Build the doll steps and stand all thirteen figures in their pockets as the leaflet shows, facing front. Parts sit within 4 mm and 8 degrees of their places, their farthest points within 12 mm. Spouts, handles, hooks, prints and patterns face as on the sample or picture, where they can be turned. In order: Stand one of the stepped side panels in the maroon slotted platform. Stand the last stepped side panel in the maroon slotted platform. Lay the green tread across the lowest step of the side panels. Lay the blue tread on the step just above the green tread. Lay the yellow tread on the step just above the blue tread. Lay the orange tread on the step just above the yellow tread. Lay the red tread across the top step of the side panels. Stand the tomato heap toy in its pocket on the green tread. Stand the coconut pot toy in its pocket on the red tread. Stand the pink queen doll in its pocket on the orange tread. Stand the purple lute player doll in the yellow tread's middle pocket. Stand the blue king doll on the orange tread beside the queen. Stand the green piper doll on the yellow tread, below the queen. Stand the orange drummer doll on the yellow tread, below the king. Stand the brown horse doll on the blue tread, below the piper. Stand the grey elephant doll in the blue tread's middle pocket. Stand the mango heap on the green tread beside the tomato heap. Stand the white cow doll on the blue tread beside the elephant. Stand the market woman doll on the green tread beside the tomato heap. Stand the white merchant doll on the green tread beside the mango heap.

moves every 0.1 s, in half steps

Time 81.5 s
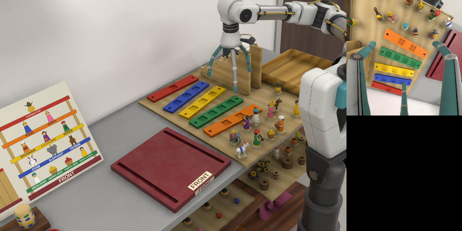C535 R539704594500600500416500446175t500404700i583548700m417548700e627652606

R500498496
R500498498
R502498498 B500500501
R504498500500502500500 B500500503
R506498502 B500500505
R510498502 B500500506
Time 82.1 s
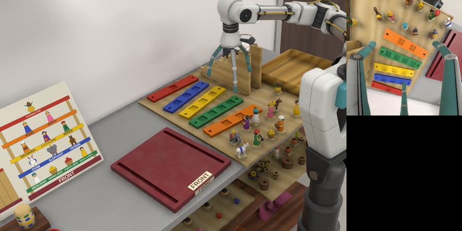C535 R539704594500600500416500446175t500404700i583548700m417548700e627652607

R512498504500504500500 B500500507
R516496506 B500500508
R518496508500506500500 B499499509
R520498508502506500500 B499499511
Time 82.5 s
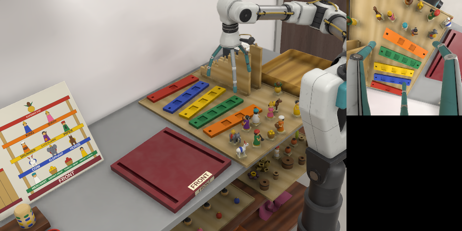C535 R538704594500600499416500446175t500404700i583548700m417548700e627652608

R524498510502506500500 B500499513
R526498512500506500500 B500500514
R528498515500508500500 B499500514
R530498515500508500500 B499500515
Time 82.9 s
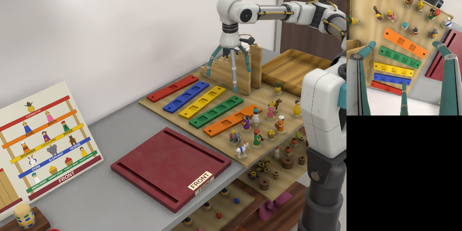C535 R538704594500600500416500445175t500404700i583548700m417548700e626652609

R534496515500510500500 B500499517
R536498517500510498500 B500499518
R538500519500510498500 B499499519
R540498519500510500500 B499500520
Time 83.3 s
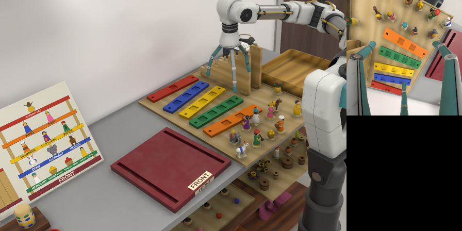C535 R538704594500600500416500446175t500404700i583548700m417548700e625652611

R542498519500510500500 B499500521
R542498521500512500500 B500499521
R542498523500512500500 B499499522
R546498525500512500500 B499499523
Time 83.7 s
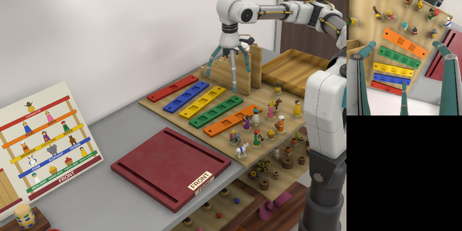C535 R538704594500600500416500445175t500404700i583548700m417548700e625653613

R548498523500512500500 B499499523
R548496523500512498500 B500499524
R548498525500512498500 B499500525
R550498525502514500500 B499500525
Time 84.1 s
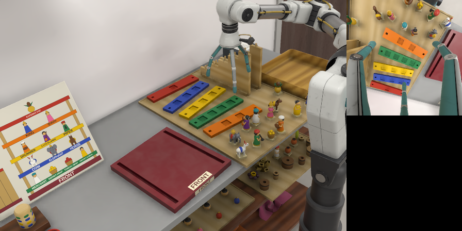C535 R538704594500600499416500445175t500404700i583548700m417548700e624653616

R550498525502514500500 B499499525
R552496525502514500500e562494503 B500499525
R552498527500514500500 B499499525
R552498527500514500500 B499499525
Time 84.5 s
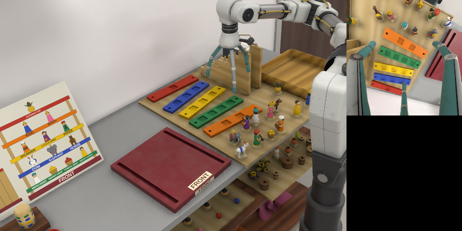C535 R538704594500600500416500445175t500404700i583548700m417548700e623652618

R552498525500512500500 B499499525
R552496525500512500500 B499499525
R550498527500512498500 B499499525
R552498525500514498500 B499499525
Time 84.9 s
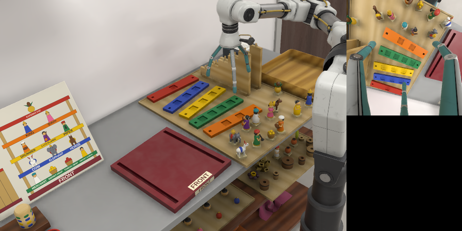C535 R538704594500600500416500445175t500404700i583548700m417548700e623652620

R552498525500514500500 B500499525
R550496525500514500500 B499500524
R548496525500512500500 B499500523
R548496523500512500500 B499499523
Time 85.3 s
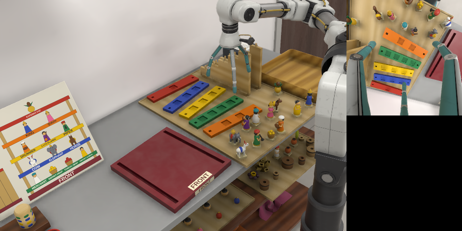C535 R538704594500600500416500446175t500404700i583548700m417548700e623652622

R546498521500512500500 B500499522
R546498523500512500500 B499499522
R544498523500512500500 B499499521
R542496519500510500500 B499499520
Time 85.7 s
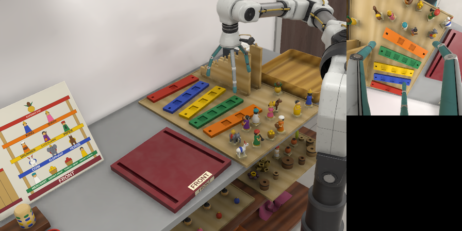C535 R538704594500600500416499446175t500404700i583548700m417548700e623651623

R540498519500510500500 B500500519
R538498519500510498500 B500500518
R536498517500510498500 B500499517
R534496515502508500500 B499499516
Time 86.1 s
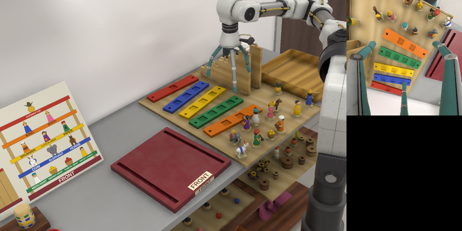C535 R538704594500600499416500446175t500404700i583548700m417548700e622651624

R532496515502508500500 B499500515
R530496515500508500500 B499500513
R526498510 B500499512
R524498510500506500500 B500499511
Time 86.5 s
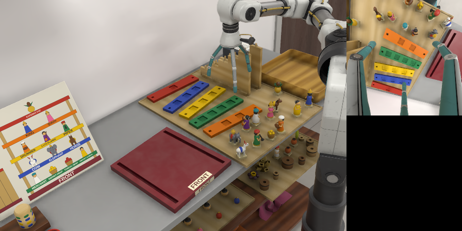C535 R539704594500600500416500446175t500404700i583548700m417548700e622650625

R522498510 B500500510
R520498508500506500500 B500500509
R518498504 B500500507
R514498502500504500500 B499500506
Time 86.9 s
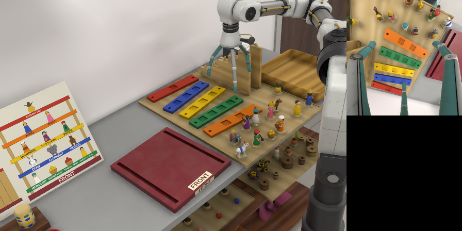C535 R539704594500600500416500446175t500404700i583548700m417548700e623650625

R512498502 B499500504
R510496500 B500500503
hold
hold
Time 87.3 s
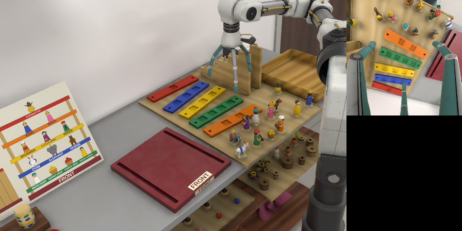C535 R539704594500600500416500446175t500404700i583548700m417548700e623649625

hold
hold
R502478500500504500500t500505500i495497500m505497500
R502460508500512500500t500511500i491495500m509495500
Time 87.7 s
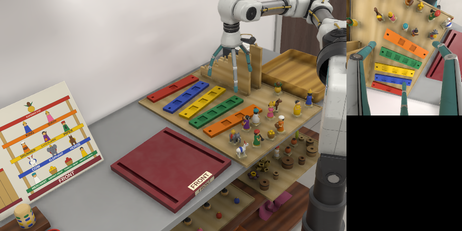C535 R539703594500600500416500446175t500406700i581547700m419547700e623649625

R507446540500530500500t500506501i493496502m507496502
R513442576500546500500t500521504i474485505m526485505
R520448614500560500500t500502499i498499499m502499499
R523456638502566500500t500512501i486492501m514492501
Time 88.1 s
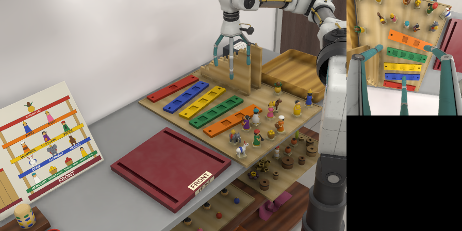C535 R541695605500600499406499465133t500423702i562536703m438536703e626648625

R525462650502568500500t500492497i512507496m488507496
R525468652502570500500
R525482644502570500500
R524498628502568500500
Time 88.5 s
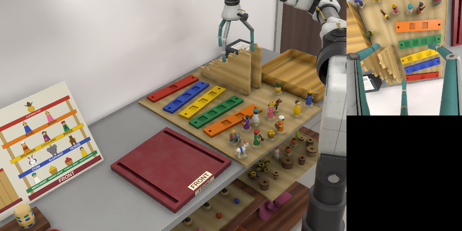C535 R544690629500600499400500504155t500416699i573542700m427542700e631647625

R518516592502554500500
R511526554502538500500
R504524522
R502514506502510500500
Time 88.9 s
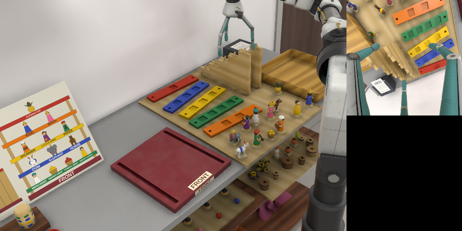C535 R546694642500600499404500529157t500416699i574542699m427542699e633647624

R502506498
hold
hold
hold
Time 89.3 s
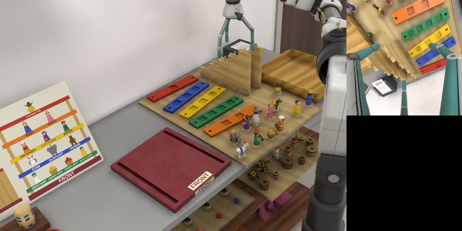C535 R546695642500600500405500530157t500416699i574542699m427542699e633648624

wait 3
R502494494
hold
R502494494
hold
hold
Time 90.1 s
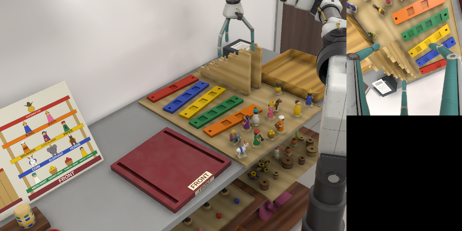C535 R547694642500600500405500530157t500416699i574542699m427542699e633647624

R502510496
R502528496
R502560496
R502586498500502500500
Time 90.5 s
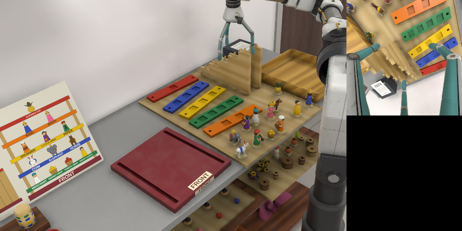C535 R547700642500600500405500530157t500416699i574542699m427542699e635648624

R502600498
R502600496
R502580496
R502558496
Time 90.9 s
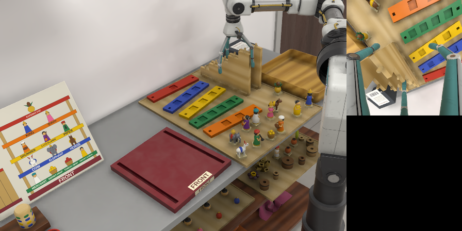C535 R547716642500600500405500531157t500416699i574542699m427542699e637649624

R502532496
hold
hold
Rt500504500i497498500m503498500
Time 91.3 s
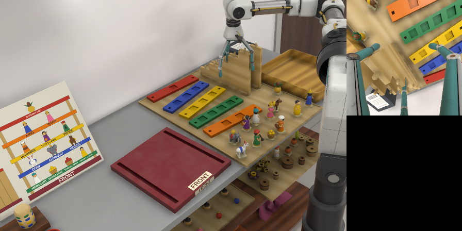C535 R547719642500600500405500531156t500416699i573542699m427542699e637649624

Rt500510500i492496500m508496500
Rt500513500i489494500m511494500
Rt500513500i489494500m501500500
Rt500499500i489493500
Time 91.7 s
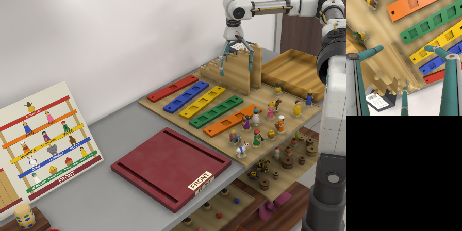C535 R547719642500600500405500531136t500428699i560535699m431543699e637649624

Ri489493500m499498501
Rt500505501i499499500m503496501
Rt500515501i493496501m513491502
Rt500522501i483491500m524485503
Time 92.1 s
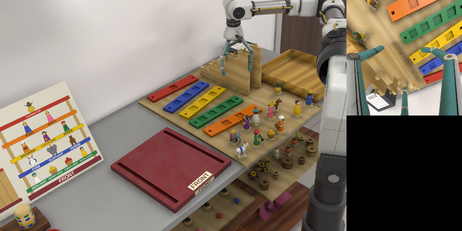C535 R547719642500600500405500531127t500429699i550529700m432543699e637649624

Rt500524500i477487499m530478502
Rm529475502
R502498498t500520501m525473503
R504496500m523472502
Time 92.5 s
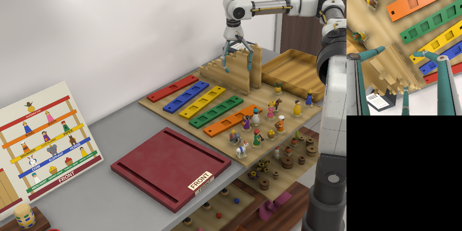C535 R547719642500600500405500531110t500432699i531518699m435546699e637649623

hold
R502492498
R502484498
R502476496m523471502
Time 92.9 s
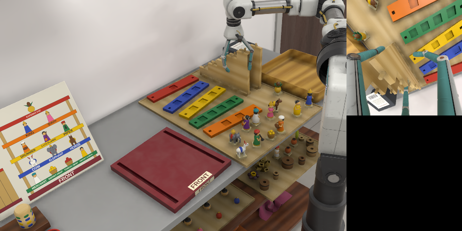C535 R547718642500600500405500531110t500431699i531518699m434546699e638649623

R502470496
R502468496
R500472496
R500480498
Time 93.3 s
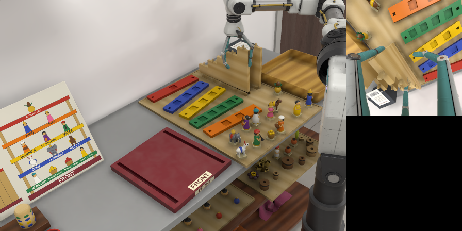C535 R547714642500600500405500531110t500431699i531518699m434545699e638649623

hold
R502492498t500521500m522470502
R502494496502500500500
hold
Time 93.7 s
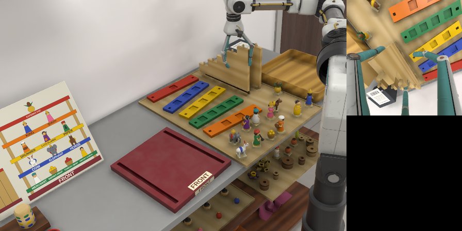C535 R547713642500600500405500531110t500431699i531518699m434545699e637649624

hold
hold
R500492496500498500500
R498486494500496500500
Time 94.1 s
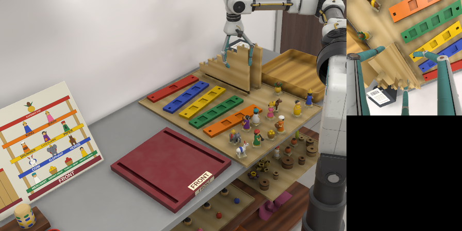C535 R547713642500600500405500531110t500431699i531518699m434545699e637649624

R494478490500492500500
R490470484500486500500
R480468474500476502500
R471468463500466502500
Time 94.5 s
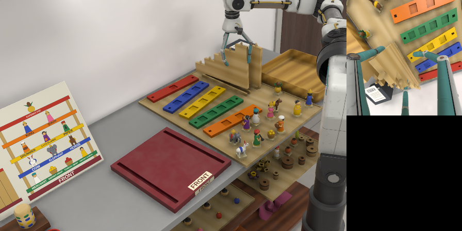C535 R545709640500600499402500522110t500431699i531518699m433545699e636649624

R461474453498458504500
R453478445498454504500e464502507
R447484439498450504500e458502507
R443488433498450504500t500522501m522469502e452500507
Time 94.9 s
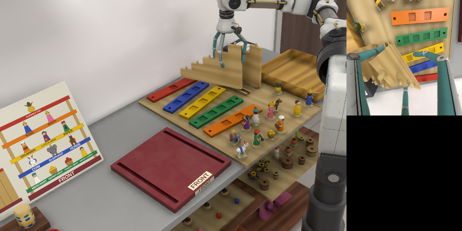C535 R537706631498600498400498496110t500431699i531518699m433545699e630650625

R437490427498450504500
R433492423498450504500
R429494421500450506500
R431496421500452506500
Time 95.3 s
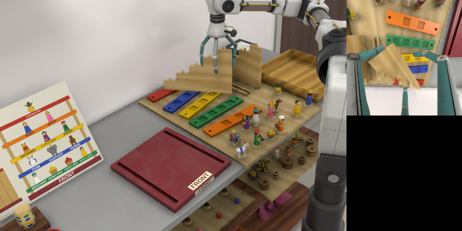C535 R526705619497600496405496468111t500431699i531518699m433544699e620650626

R433496425500452506500
R439496429498452506500
R443496435498450506500
R445498437498450508500
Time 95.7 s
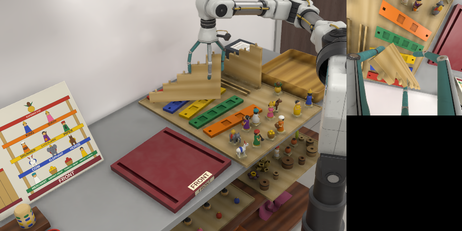C535 R516706608496600494417493444111t500431699i531518699m433544699e609652625

R447498439500450508500
R447498439500450508500
R449496439500450508500
R449496439500450508500
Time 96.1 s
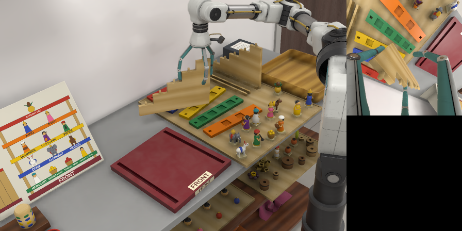C535 R507706599494599492437490423111t500431699i531518699m433544699e600654624

R449498439502450508500e450502489
R449498439502450508500
R447498439502450508500
R451496443500452508500
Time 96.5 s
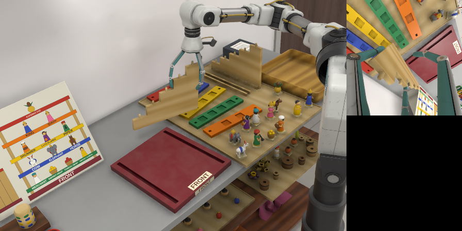C535 R498706589492599491461488409111t500431699i531518699m433544699e591654622

R465498457500464506500
hold
hold
hold
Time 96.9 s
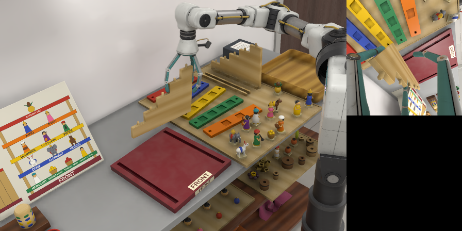C535 R494706586492599490473488405111t500431699i531518699m433544699e586655620

hold
R484496478500484504500
R467496459500470506500
R453498445502456508500
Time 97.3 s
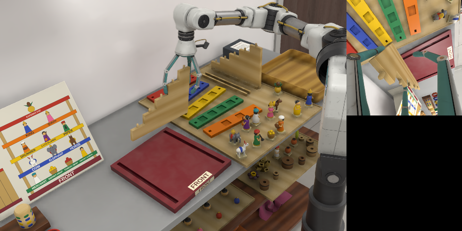C535 R491706582491599488482487402111t500431699i531518699m433544699e583655619

R449498439502452510500
R449498439502450510500
R449498439502450510500
R449498441502450510500
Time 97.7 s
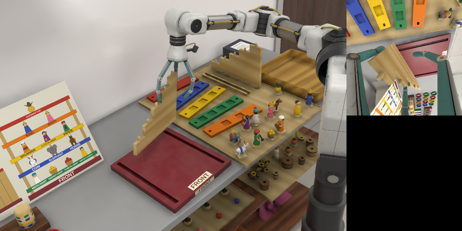C535 R484706574490599487507488401111t500431699i531518699m433544699e574657615

R447498439502450512500
R447498439502450512500
R447496439504450512500e451500469
R445498437504452512500e447498465
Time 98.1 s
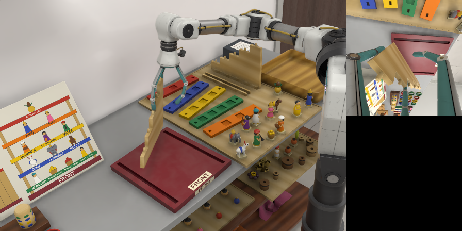C535 R474706563488598485538491408111t500431699i531518699m433544699e565657610

R443496435504452512500e443494461
R439498429502452512500
R435500425502452512500
R433502423504452512500
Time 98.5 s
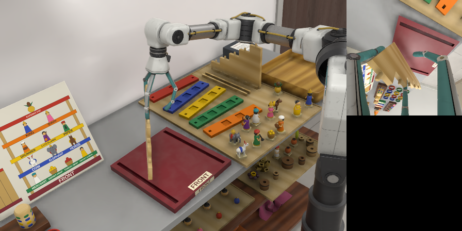C535 R463707552487598483562495422111t500431699i531518699m433544699e556657603

R433502423504452512500
R435504427504452514500
R441506431504452514500
R447510437504452514500
